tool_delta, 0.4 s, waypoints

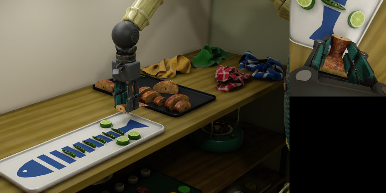R -58 585 1450, 0 100 0, -77 0 63, 40. Base. Camera 656, 0 36 93, 100 0 0

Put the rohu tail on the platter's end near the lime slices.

R545464517500500507496 B500500500
